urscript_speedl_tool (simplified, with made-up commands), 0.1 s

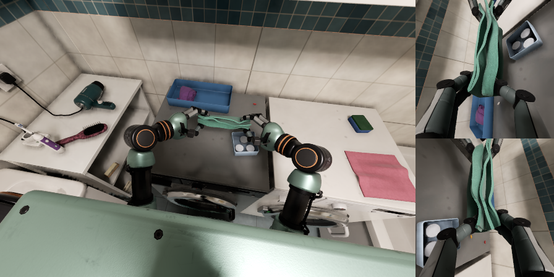R 138 434 341, -51 39 77, 7 -87 49, 8, tips 0 -13 146, 12 12 148, -12 14 148. L -16 433 363, 70 38 60, -6 87 -49, 11, tips 0 14 145, 12 -14 147, -12 -13 147. Base. Head 9 57. Camera 1486, 0 84 54, 100 0 0

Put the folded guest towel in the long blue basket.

right: speedl(in_tool([0.006, 0.001, 0.006, 0.00, 0.00, 0.00]), a=5)
right: rq_move(254)
right: set_thumb([0.000, 0.000, 0.000])
right: set_index([0.000, 0.000, 0.000])
right: set_middle([0.000, 0.000, 0.000])
left: speedl(in_tool([-0.008, 0.000, -0.004, 0.00, 0.00, 0.00]), a=5)
left: rq_move(255)
left: set_thumb([0.000, 0.000, 0.000])
left: set_index([0.000, 0.000, 0.000])
left: set_middle([0.000, 0.000, 0.000])
set_base([0.005, 0.209, 0.01])
set_head([0.00, 0.00])
